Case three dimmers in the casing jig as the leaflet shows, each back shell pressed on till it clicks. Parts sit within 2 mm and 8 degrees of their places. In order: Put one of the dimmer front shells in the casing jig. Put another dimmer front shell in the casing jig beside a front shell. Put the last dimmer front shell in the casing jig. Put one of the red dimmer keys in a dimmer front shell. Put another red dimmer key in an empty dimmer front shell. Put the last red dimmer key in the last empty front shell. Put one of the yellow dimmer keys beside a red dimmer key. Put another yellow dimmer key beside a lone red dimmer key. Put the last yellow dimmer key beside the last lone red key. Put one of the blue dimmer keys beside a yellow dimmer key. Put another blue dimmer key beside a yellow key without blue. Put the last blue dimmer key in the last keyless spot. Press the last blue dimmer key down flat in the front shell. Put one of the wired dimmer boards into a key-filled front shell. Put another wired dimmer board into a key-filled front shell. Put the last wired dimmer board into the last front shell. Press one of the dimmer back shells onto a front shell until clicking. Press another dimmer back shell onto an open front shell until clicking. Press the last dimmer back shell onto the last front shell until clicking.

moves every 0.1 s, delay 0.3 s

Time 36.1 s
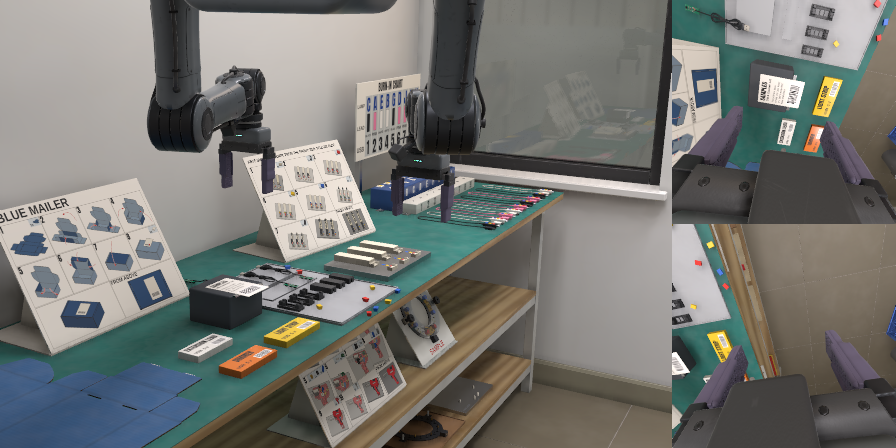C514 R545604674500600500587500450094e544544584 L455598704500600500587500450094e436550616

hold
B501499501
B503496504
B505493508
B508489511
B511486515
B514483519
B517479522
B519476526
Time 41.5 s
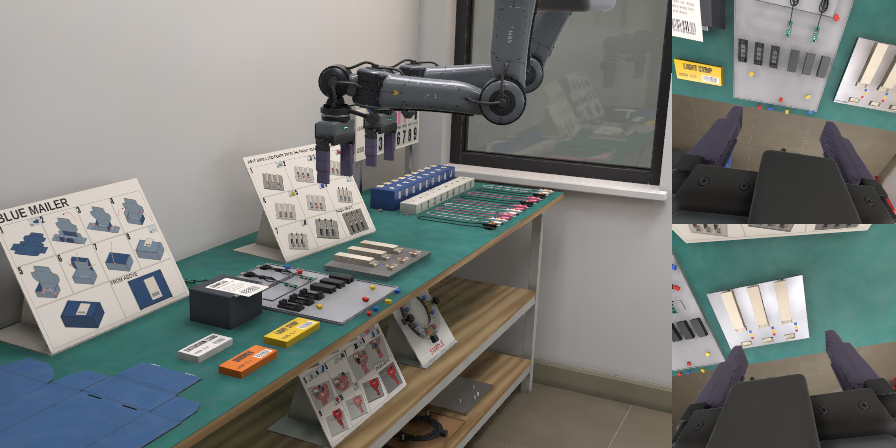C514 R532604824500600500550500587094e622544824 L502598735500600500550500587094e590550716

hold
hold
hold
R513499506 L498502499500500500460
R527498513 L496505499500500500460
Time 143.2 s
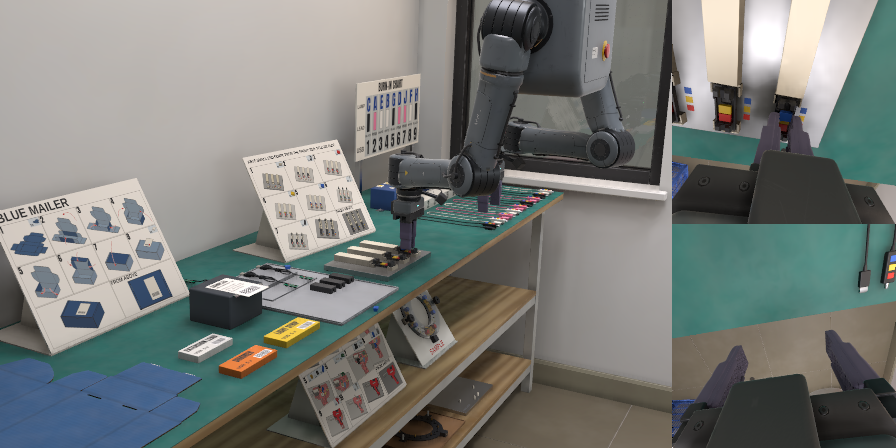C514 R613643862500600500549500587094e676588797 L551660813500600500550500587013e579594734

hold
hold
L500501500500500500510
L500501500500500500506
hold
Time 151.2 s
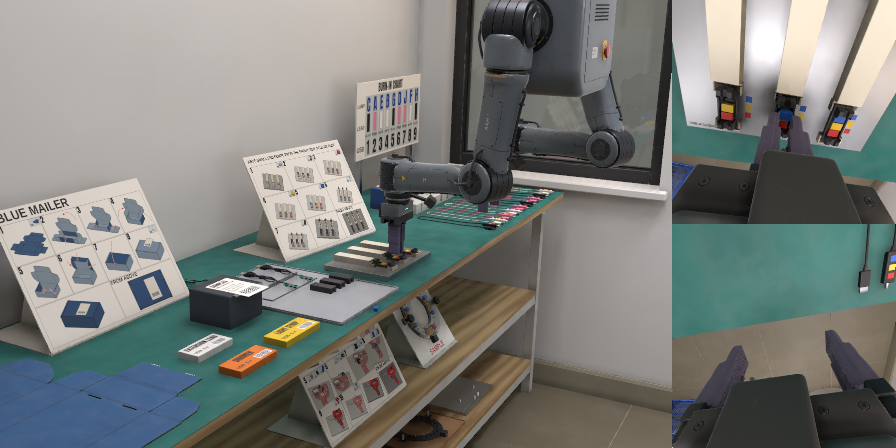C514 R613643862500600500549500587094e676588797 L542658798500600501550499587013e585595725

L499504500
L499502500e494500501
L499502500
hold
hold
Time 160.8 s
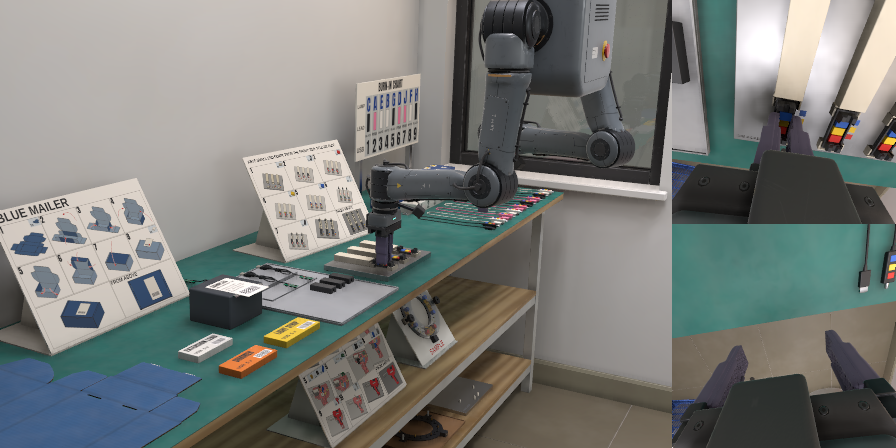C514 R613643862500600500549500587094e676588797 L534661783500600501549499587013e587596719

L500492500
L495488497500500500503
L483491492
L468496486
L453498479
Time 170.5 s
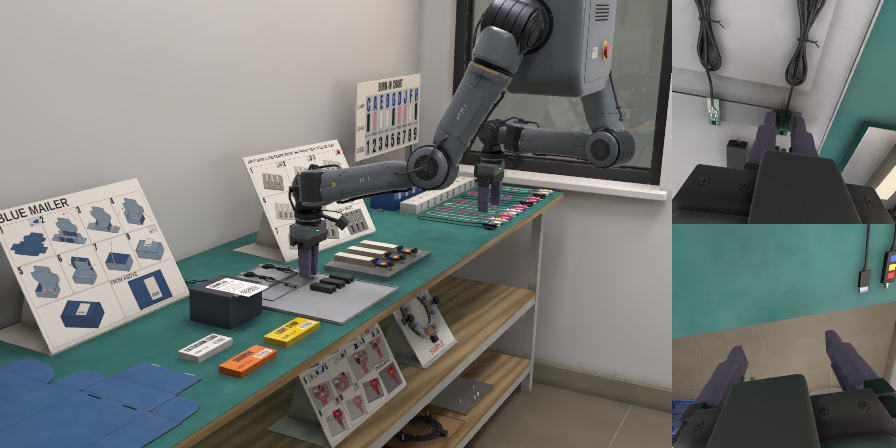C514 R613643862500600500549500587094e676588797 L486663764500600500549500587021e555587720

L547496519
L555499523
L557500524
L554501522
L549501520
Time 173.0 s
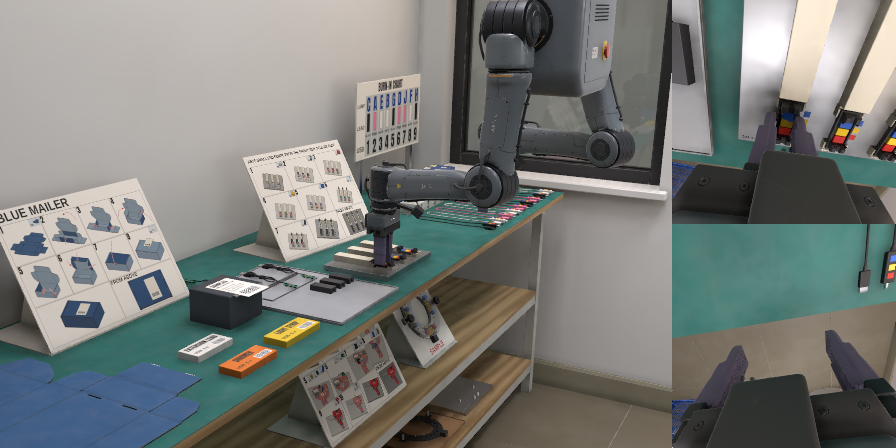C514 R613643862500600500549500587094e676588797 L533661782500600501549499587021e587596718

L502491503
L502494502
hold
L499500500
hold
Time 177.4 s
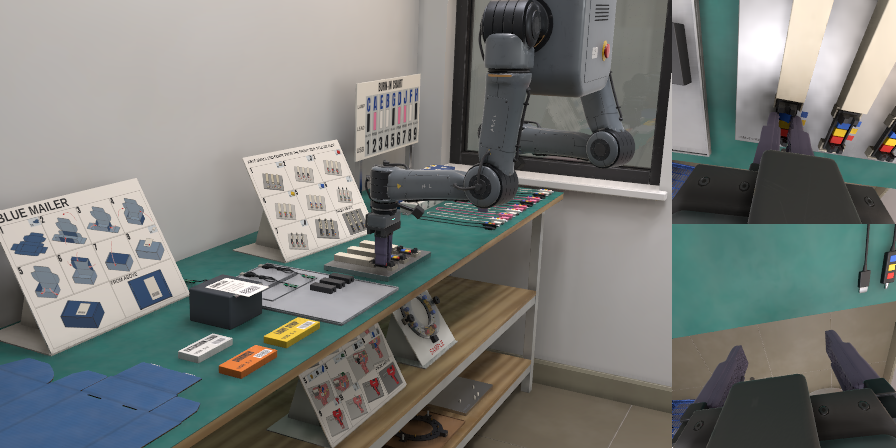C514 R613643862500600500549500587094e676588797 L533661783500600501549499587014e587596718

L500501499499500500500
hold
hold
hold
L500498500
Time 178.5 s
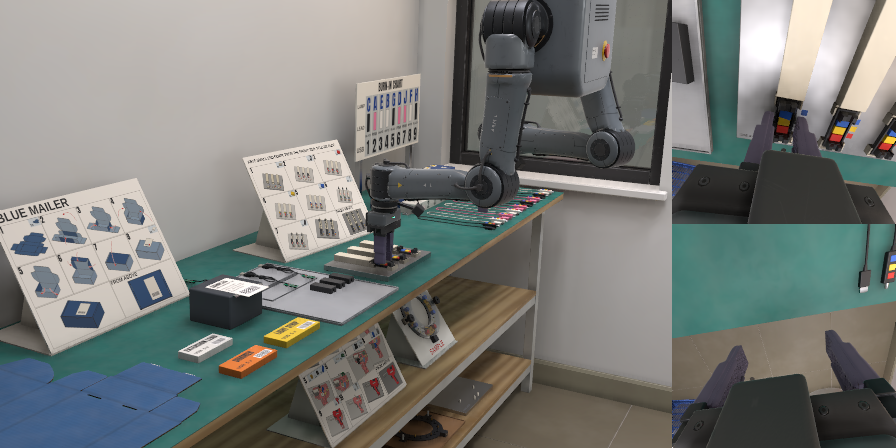C514 R613643862500600500549500587094e676588797 L533660783500600500550500587026e588596719

hold
L498501497
L496502494
L497503494
L499503497
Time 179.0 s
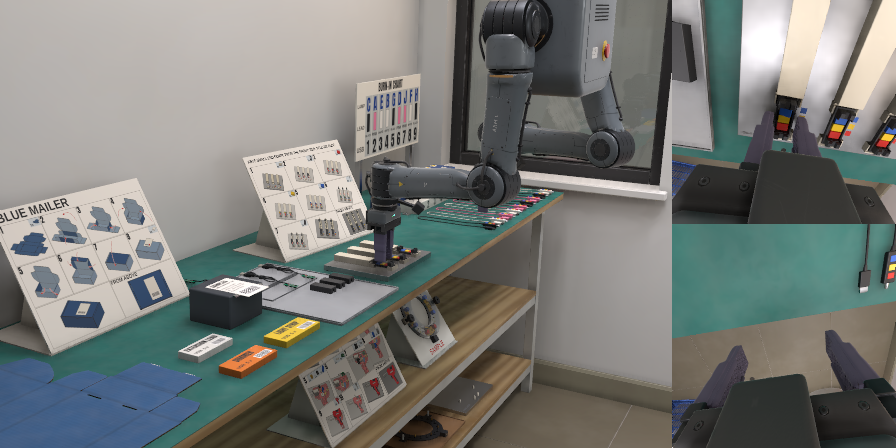C514 R613643862500600500549500587094e676588797 L533659783500600500550500587026e589596720

hold
L500502500
L500501501
L501501502
hold
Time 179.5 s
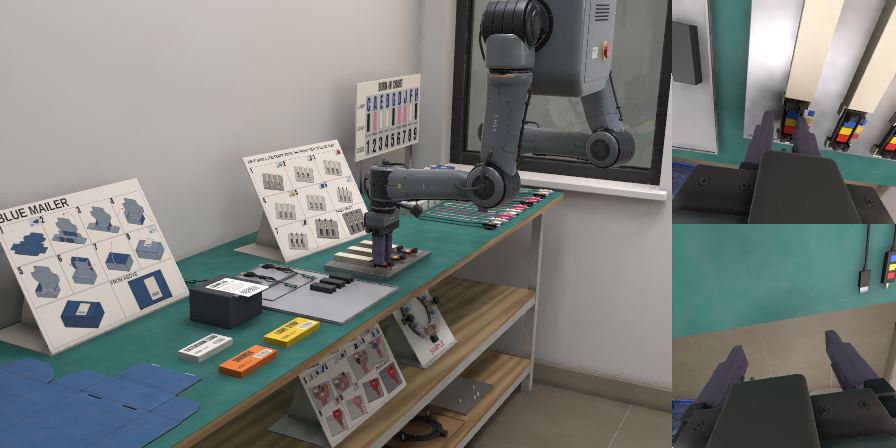C514 R613643862500600500549500587094e676588797 L532660781500600500550500587026e588596719

L501501502
L501500502e496499501
L501500502
hold
hold
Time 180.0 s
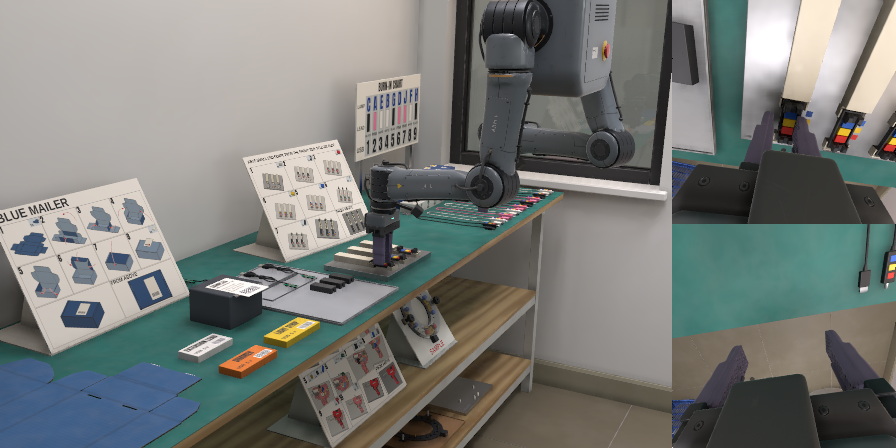C514 R613643862500600500549500587094e676588797 L532661782500600500549500587026e588596719

hold
L501495500
L498491499500500500496
L488492495
L474495490
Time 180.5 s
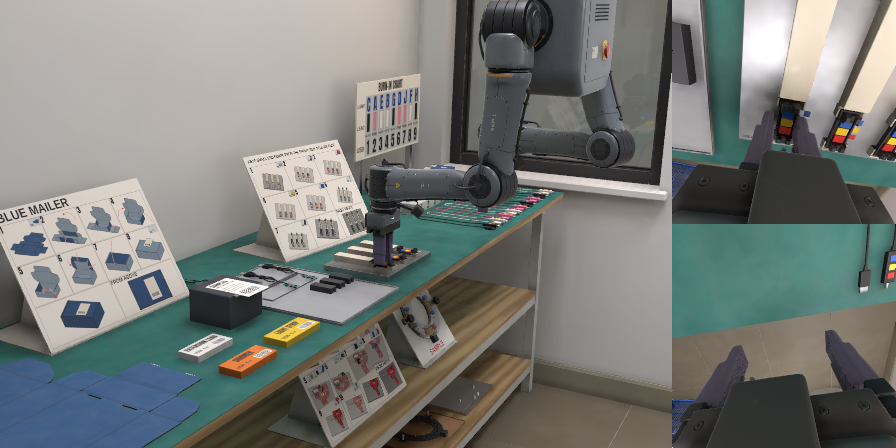C514 R613643862500600500549500587094e676588797 L533661782500600500550500587026e586596719

L458497484
L448499479
L444499477
L445499477
L449500479
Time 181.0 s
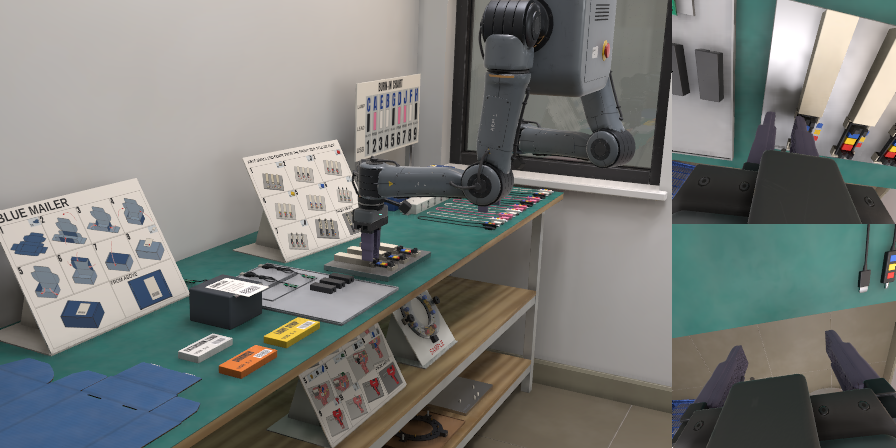C514 R613643862500600500549500587094e676588797 L522657778500600500550500587022e584595724

L454501481
L465505486
L477509491500499500500e474490490
L490507495
L497502498
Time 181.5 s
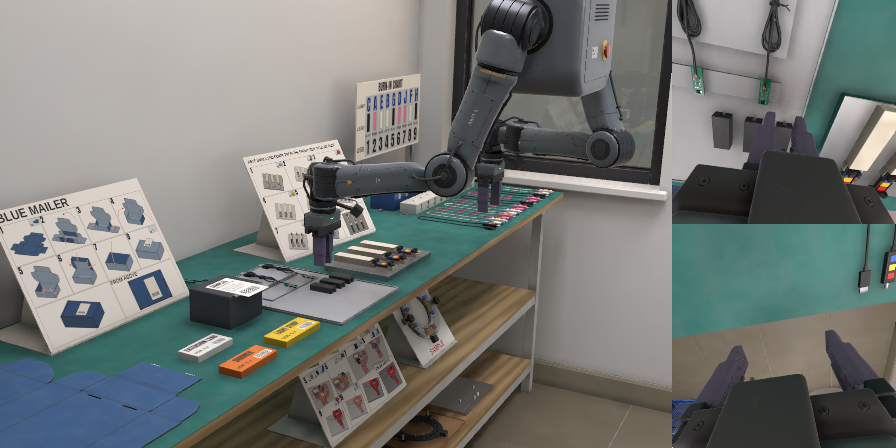C514 R613643862500600500549500587094e676588797 L493657766500600500550500587022e563590724

hold
hold
L500506500
L501512501
L501512500
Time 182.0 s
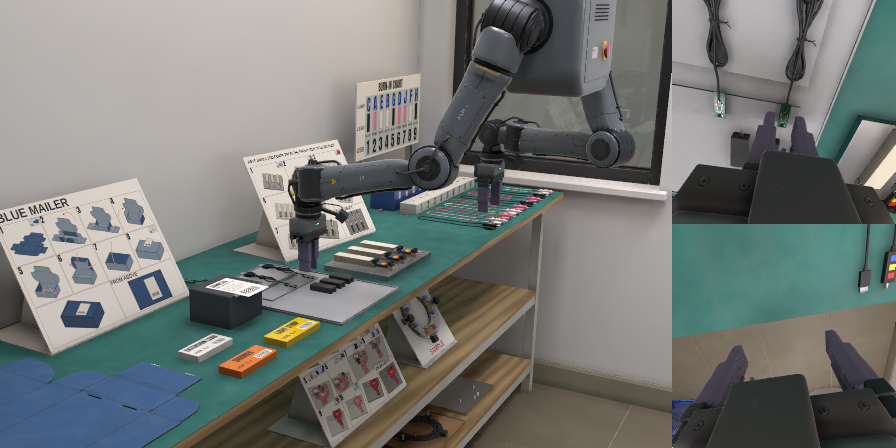C514 R613643862500600500549500587094e676588797 L486660764501600500549500587022e555587721

L500508500
L500504500
hold
hold
L500500500500500501486
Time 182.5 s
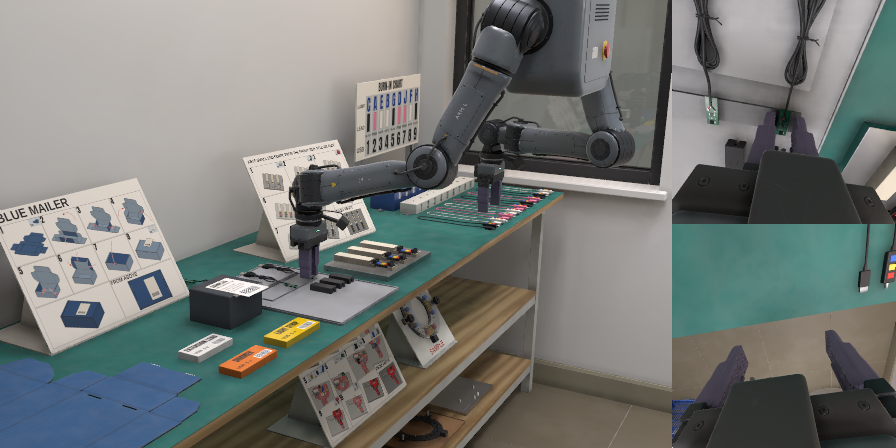C514 R613643862500600500549500587094e676588797 L486665764501600500549500587022e554587720

hold
L500501500
hold
hold
hold
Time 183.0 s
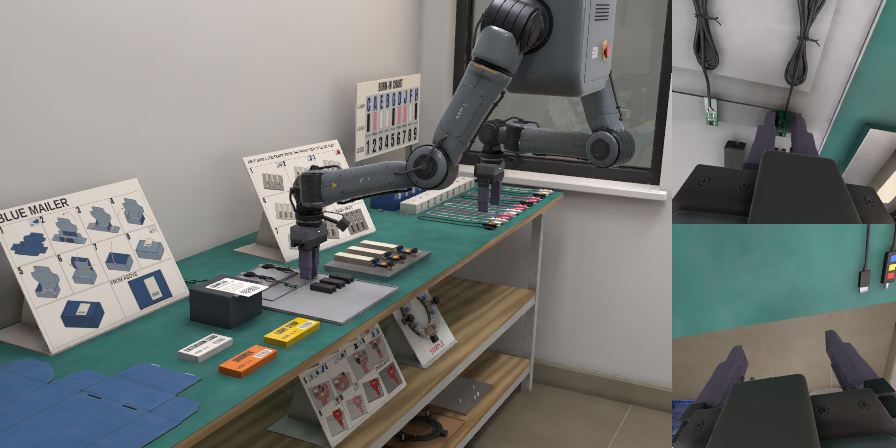C514 R613643862500600500549500587094e676588797 L486665764500600500549500587016e555587719

L501500500500500499495
hold
L500501500
hold
hold
L501495500
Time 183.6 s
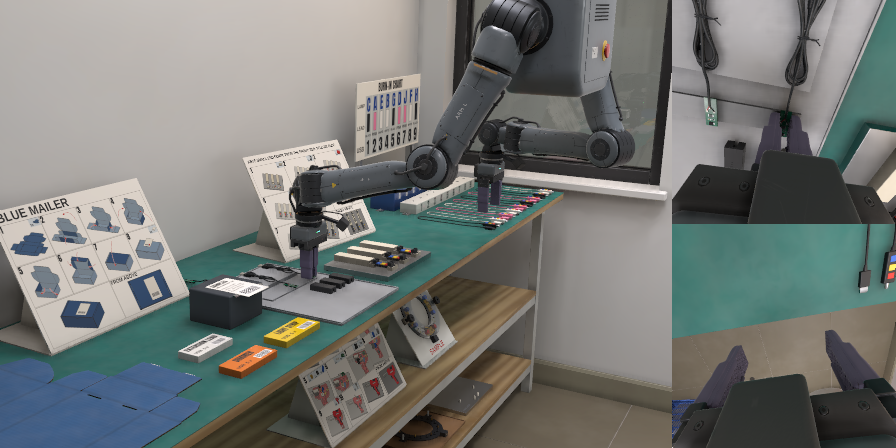C514 R613643862500600500549500587094e676588797 L486665764500600500549500587012e555587719

L503487501
L512479507
L526475513
L542483519
L554494524
L558499528
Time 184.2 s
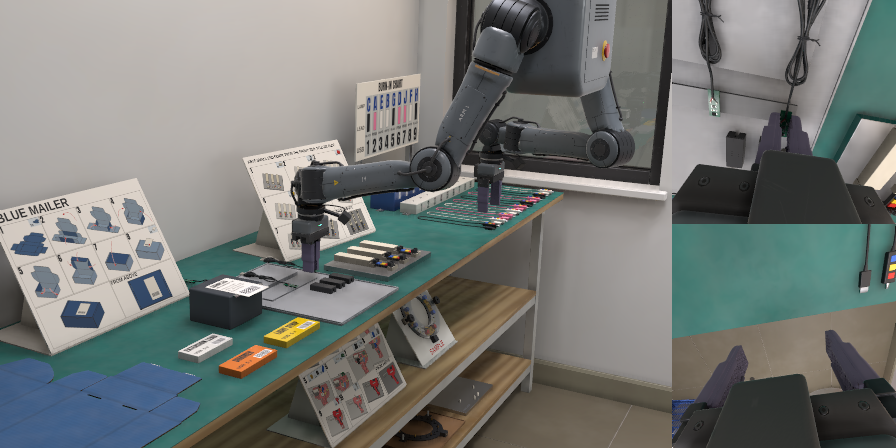C514 R613643862500600500549500587094e676588797 L489659765500600500549500587012e558589722

L557500531500501500500
L552500537
L548500543
L544500547
L542501548
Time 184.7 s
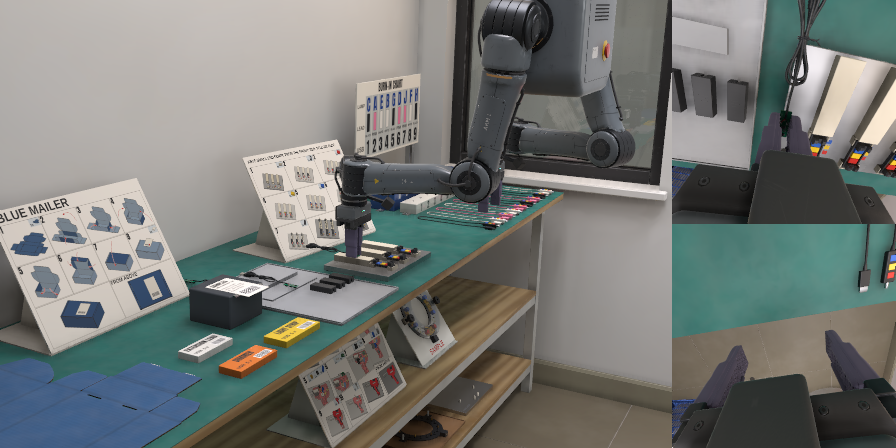C514 R613643862500600500549500587094e676588797 L517655779500600500549500587012e581595727

L540501545
L535501540
L526505531
L518509521e489497509
L509507510
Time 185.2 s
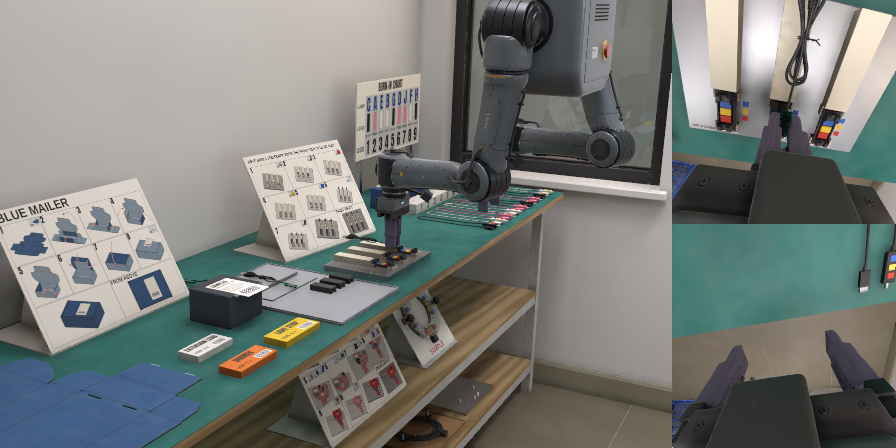C514 R613643862500600500549500587094e676588797 L542655804500600500550500587012e584595730

hold
hold
hold
L500503500
L501505499
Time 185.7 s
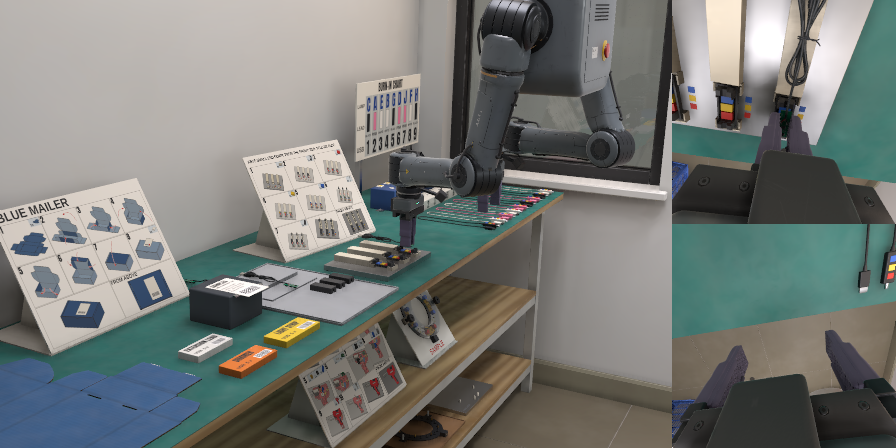C514 R613643862500600500549500587094e676588797 L551658813500600500550500587012e581594734

L501505498
L500505499
L500504500
L500502500
L500501500
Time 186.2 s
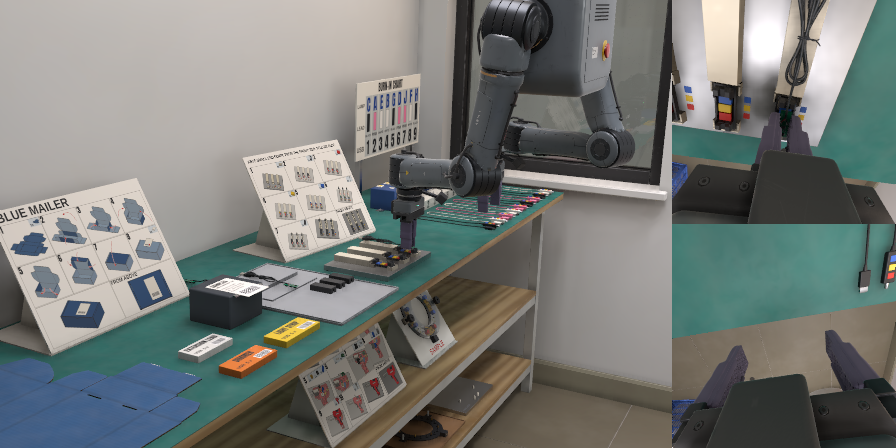C514 R613643862500600500549500587094e676588797 L551660813500600500550500587012e580594733

hold
hold
L500501500500500500510
L500501500500500500506
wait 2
L500500500
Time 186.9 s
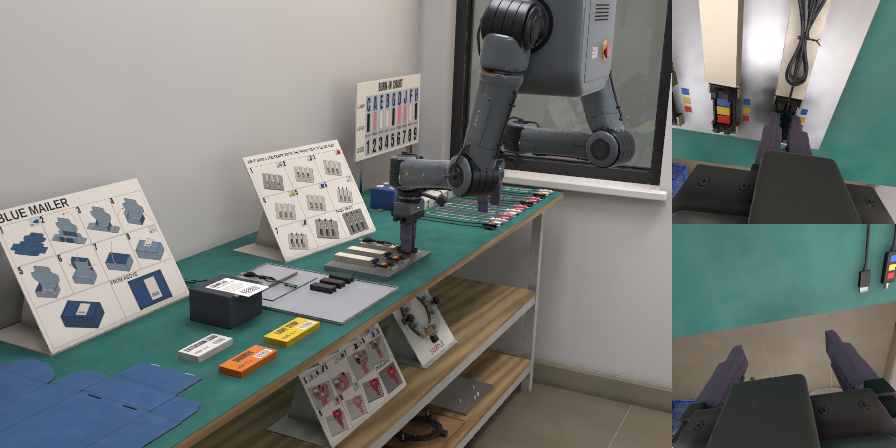C514 R613643862500600500549500587094e676588797 L551661813500600500550500587012e579593733

hold
L500496500
L500491500
L495489496500500500505
L486491487
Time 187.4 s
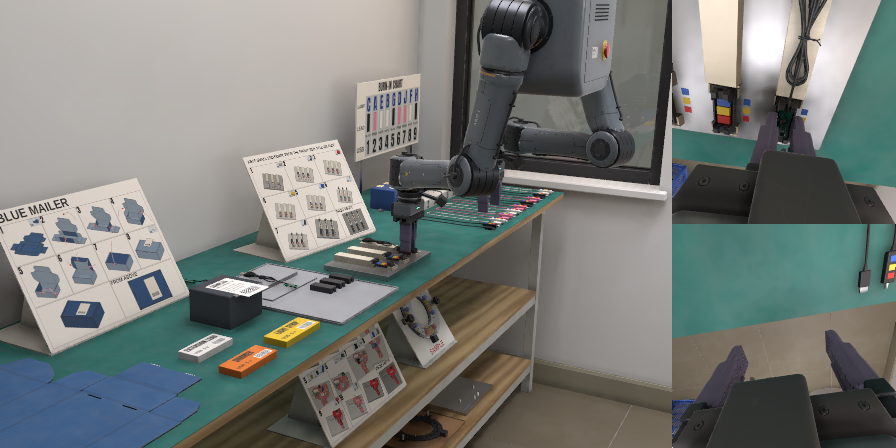C514 R613643862500600500549500587094e676588797 L551661813500600500550500587018e579594733

L475494476
L464497467
L458499462
L456500461
L457500460
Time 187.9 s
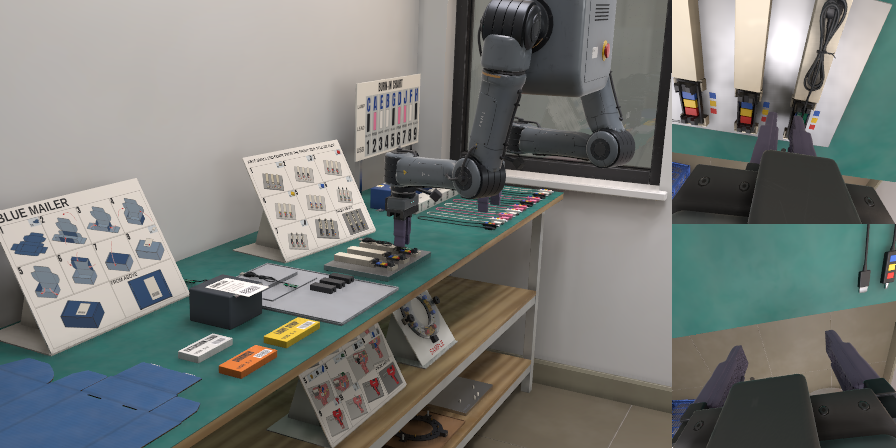C514 R613643862500600500549500587094e676588797 L545656808500600501550500587018e583594731

L457500460
L457500461e482498498
L456500462e478496497
L456500461e477495494
L458500460500501500500e474494491
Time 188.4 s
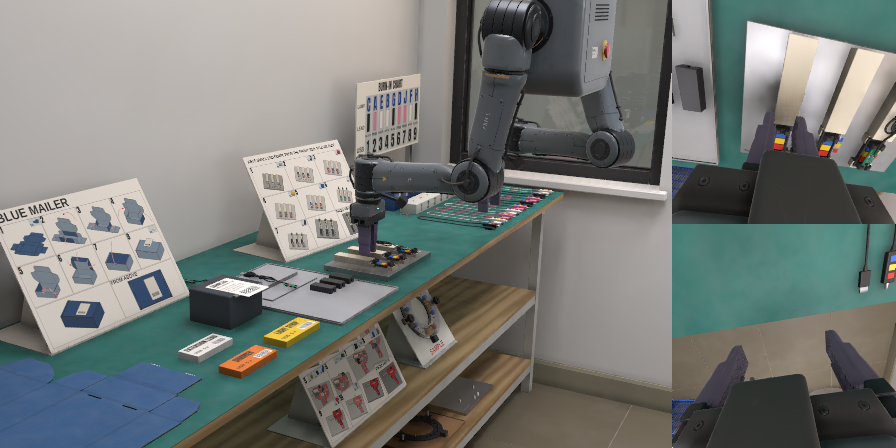C514 R613643862500600500549500587094e676588797 L521656786500600501550499587023e580594727

L457499461
L457499461
L459500463
L462502465
L469505472
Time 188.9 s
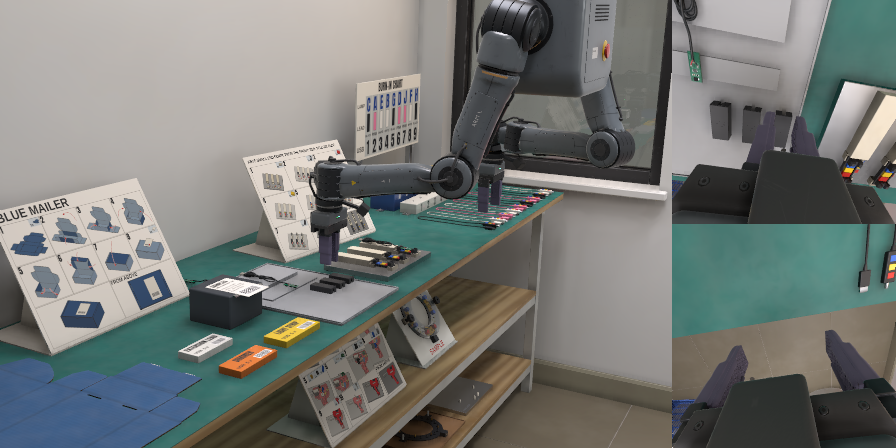C514 R613643862500600500549500587094e676588797 L496656764500600501551499586023e566592724

L479510481
L489511489
L496506496
L499501500
hold
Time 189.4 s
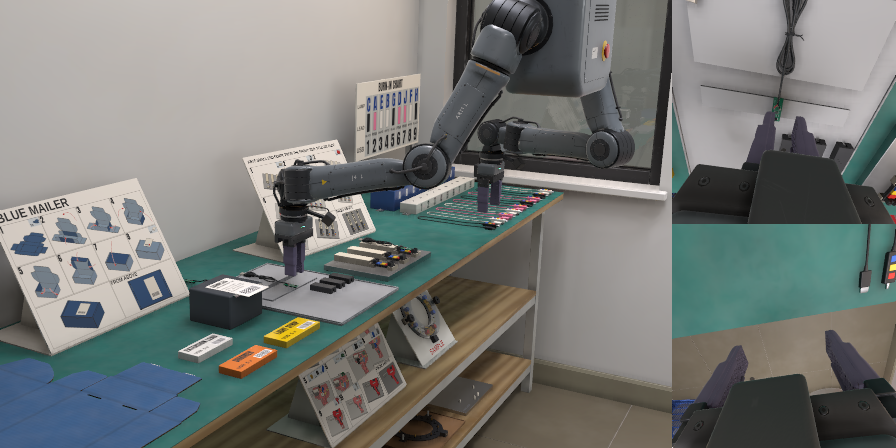C514 R613643862500600500549500587094e676588797 L477659747500600501551499586023e551585715

hold
L501506500
L501512500499499500500
L500512500
L500509500500499500500
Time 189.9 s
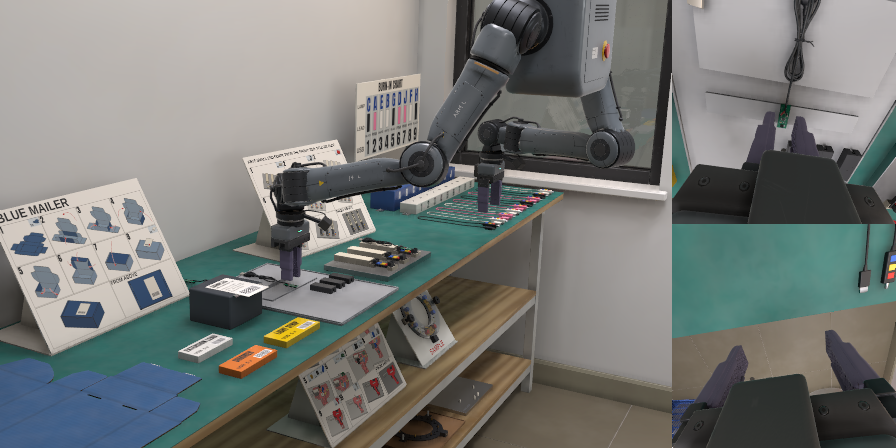C514 R613643862500600500549500587094e676588797 L476660747500600501551499586023e550584714

L500505500
hold
hold
L499499500500500500485
L500500500
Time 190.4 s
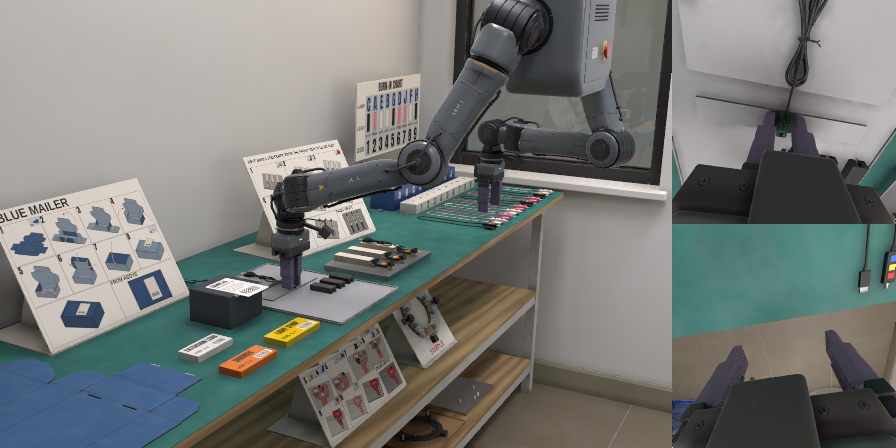C514 R613643862500600500549500587094e676588797 L476665746500600500549500587023e549584713

hold
hold
L500500501
hold
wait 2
L500494500500500500495
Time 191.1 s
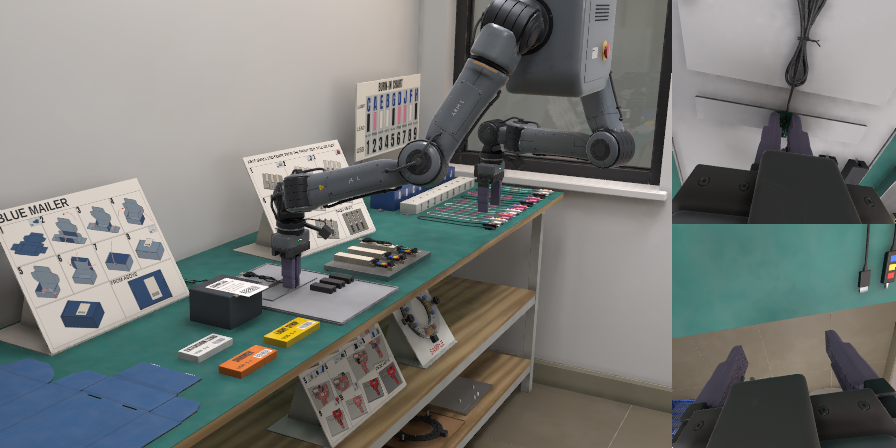C514 R613643862500600500549500587094e676588797 L476665747500600500549500587012e549584713

L502487501
L515483507
L531482515
L546489522
L555497526
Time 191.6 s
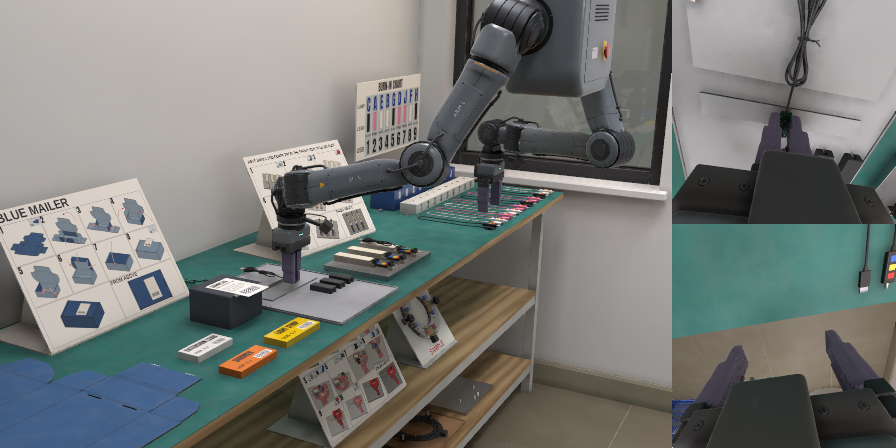C514 R613643862500600500549500587094e676588797 L477661747500600500549500587012e550585713

L558500529
L556500532
L552500538
L548501544
L545501548
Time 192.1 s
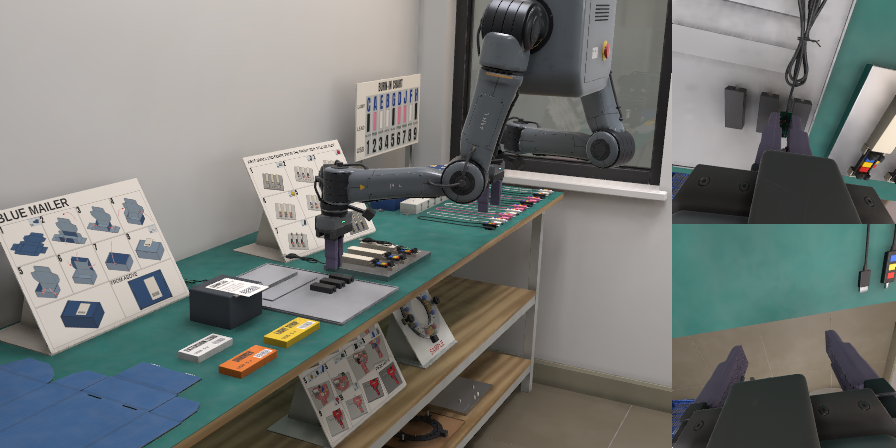C514 R613643862500600500549500587094e676588797 L505657760500600500549500587012e573594722

L542500548
L539500545
L535501541501501500500e498499506
L528502533e494499506
L519503523e495499505
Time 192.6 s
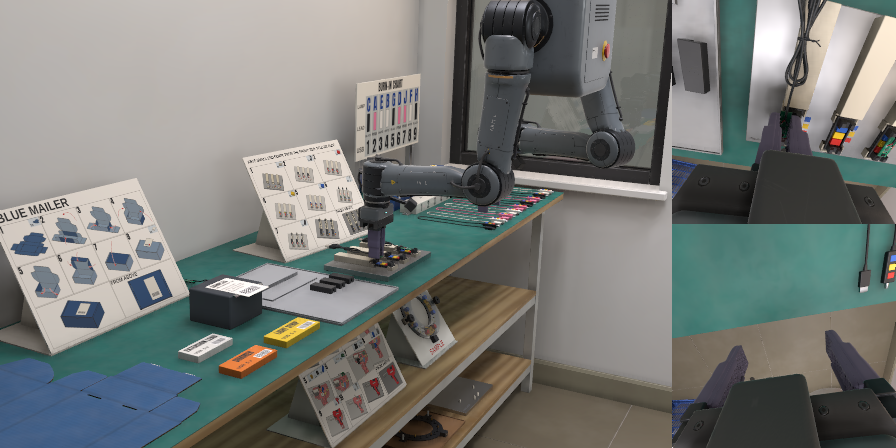C514 R613643862500600500549500587094e676588797 L531657785500600499549501587012e586596724

L510502511e498499502
hold
L500500500
hold
hold
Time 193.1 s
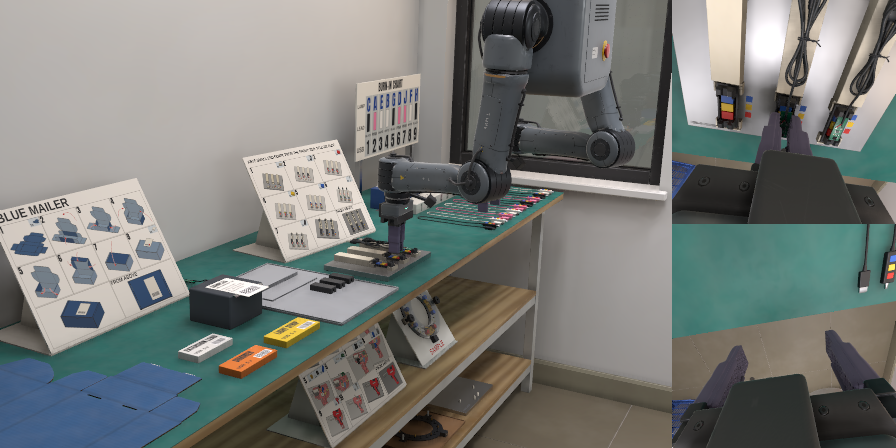C514 R613643862500600500549500587094e676588797 L542658798500600500550500587012e584595726

L499503500
L499506500
L499505499
L500504500
L500504501
hold
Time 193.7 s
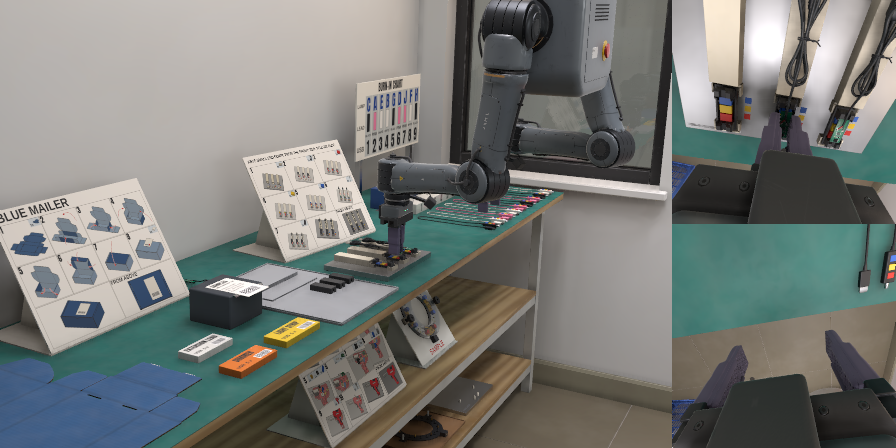C514 R613643862500600500549500587094e676588797 L542659798500600500550500587012e583595726

L500501500
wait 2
L500500499500500500510
L500500499500500500506
L500500500
hold
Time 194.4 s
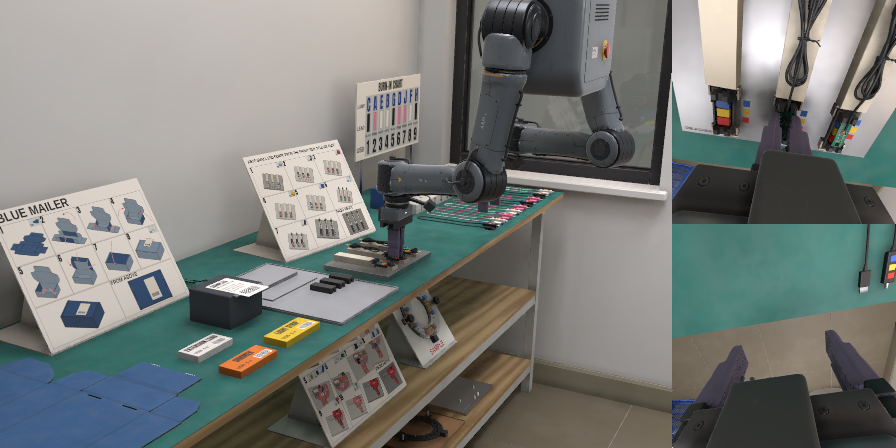C514 R613643862500600500549500587094e676588797 L542661798500600500550500587012e582595725

hold
hold
L500497500
L500492500
L498488497500494500505
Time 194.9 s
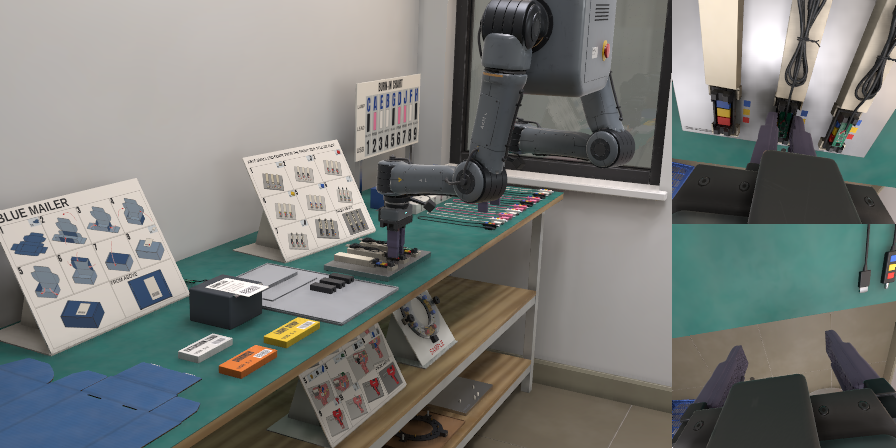C514 R613643862500600500549500587094e676588797 L542661798500600500550500587018e582595725

L493487493500484500500
L486490485500474500500
L478493477500465500500
L474497471500459500500
L473499470500458500500
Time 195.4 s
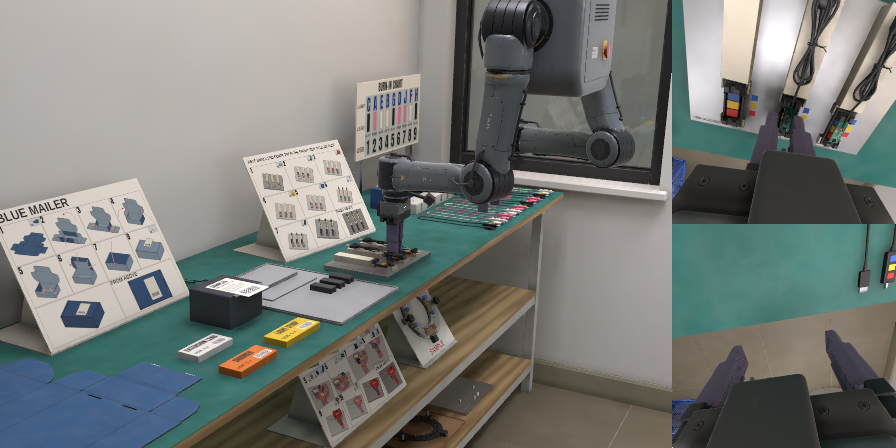C514 R613643862500600500549500587094e676588797 L540656797500600500539500592018e587595726

L473500470500458500500
L472500470499458501500
L473500470499458501500
L473500470500458500500
L473500470500458500500
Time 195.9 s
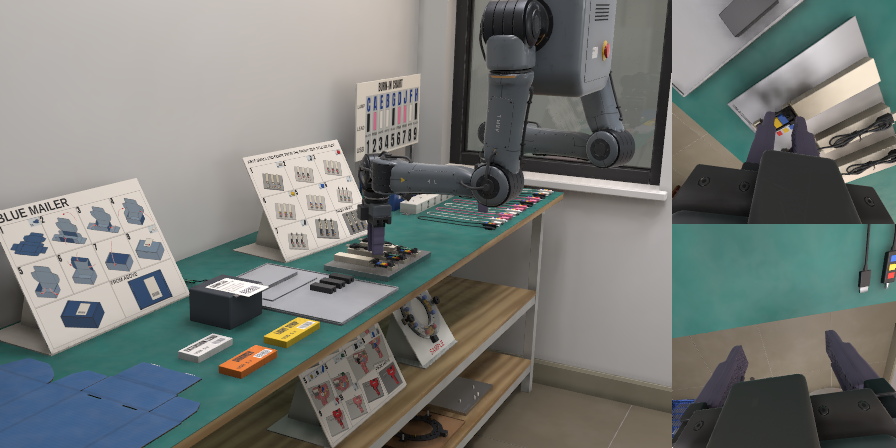C514 R613643862500600500549500587094e676588797 L528654783501600501472499596023e591596723

L473500471500458501500
L472500471499458501500
L472500470499458500500
L473499471500459500500
L475500472500461501500
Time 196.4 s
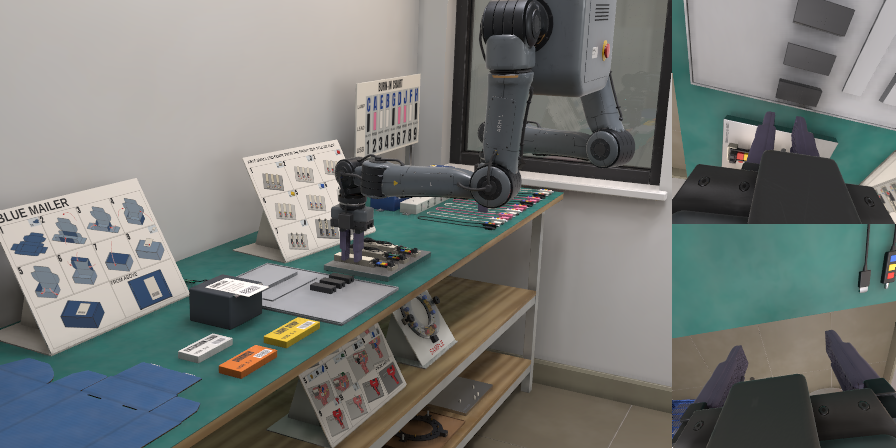C514 R613643862500600500549500587094e676588797 L511654765500600501407500537023e589596721

L478501475499465501500
L481502479499470500500
L487502487500480500500
L495501495500492501500
L499500499
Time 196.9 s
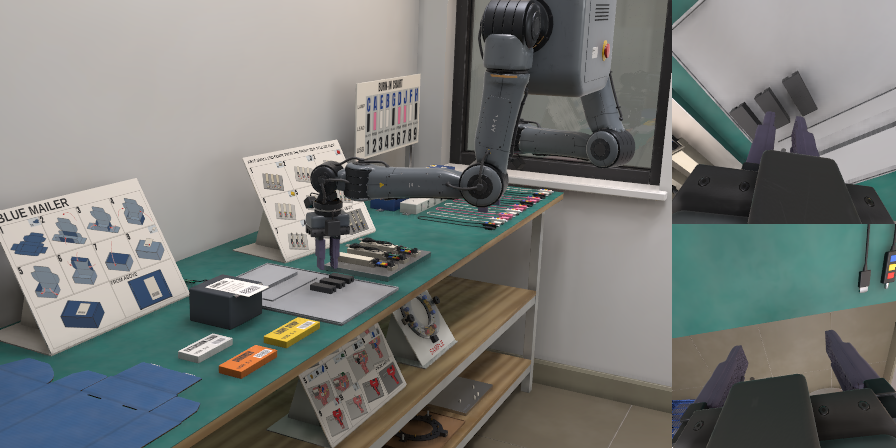C514 R613643862500600500549500587094e676588797 L497655749500600500408500461023e583595721

hold
L500500500500500500500
L500500500
Re505500505
Re509500508
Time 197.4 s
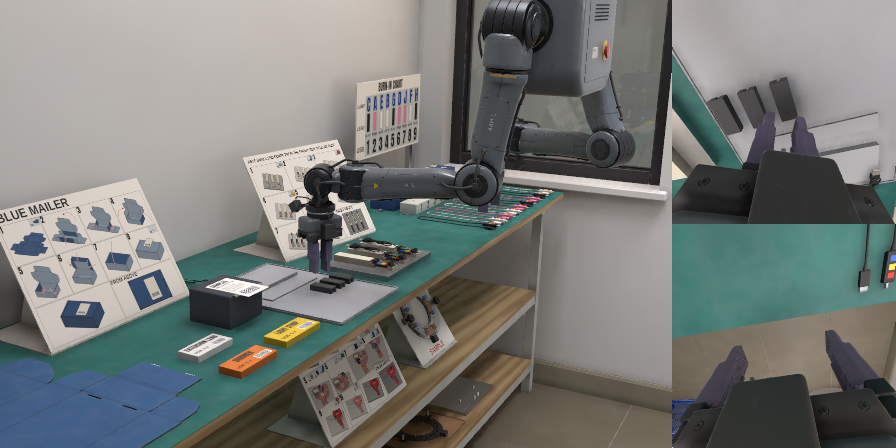C514 R613643862500600500549500587094e676588797 L493655746499600500416500445023e580595721

hold
hold
hold
B502500500
B510502500
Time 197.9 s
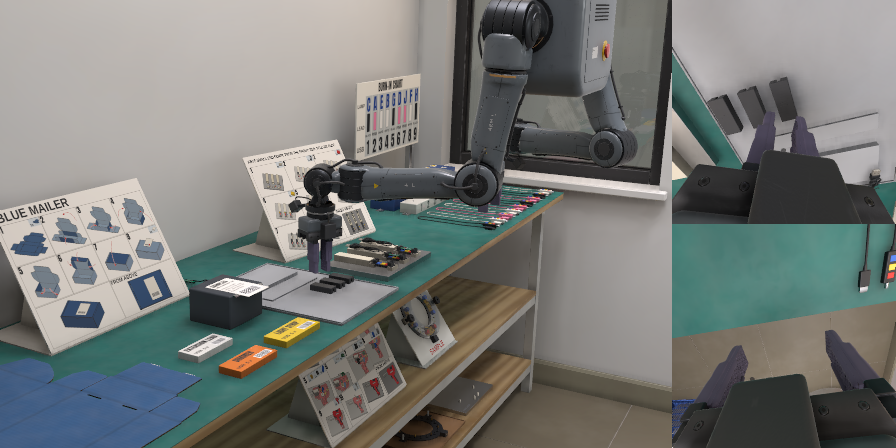C514 R613643862500600500549500587094e678588799 L493655746500600500417500445023e580595721

B522505500
B536508500
B547510500
B554512500
B556512501
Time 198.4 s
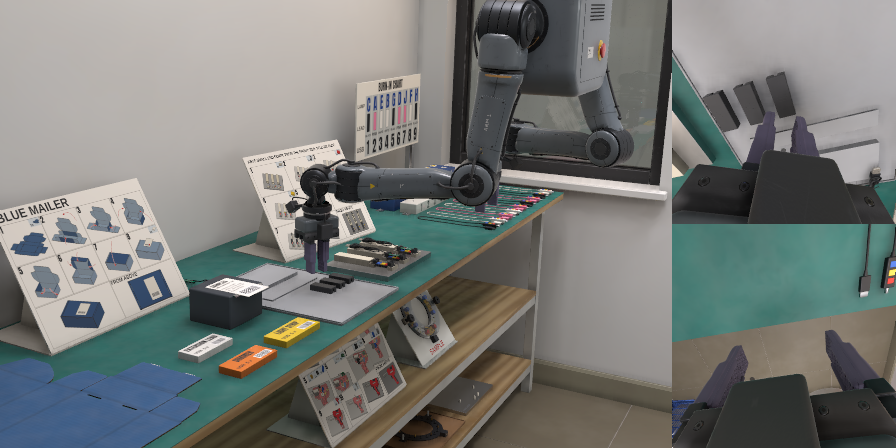C514 R610644864500600500549500587094e673588800 L490656747500600500417500445023e576595722

B555512501
B550511500
B542509500
B530506500
B516503500
